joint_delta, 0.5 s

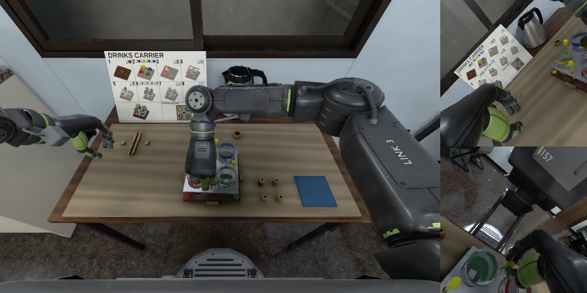R joints 89 7 -99 84 127 -90 -104, 334 31 135, -1 0 -100, -100 2 1, 8, tips 15 33 124, 24 55 125, 6 57 125, -10 43 56, -22 42 51. L joints 97 91 -90 133 77 -62 31, 381 317 215, 0 0 -100, -97 26 0, 19, tips 15 -30 125, 24 -64 125, 7 -64 126, -10 -40 66, -21 -39 59. Torso joints 384. Base. Head 0 52. Camera 97 3 586, 62 0 -78, 0 -100 0

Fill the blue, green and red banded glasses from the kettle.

R499500499500499501500510t500497500i500508500m500507500r500498505l500498505 L500500500500500500500501t500501500i500499500m500500500r500500500l500500500 B500500500
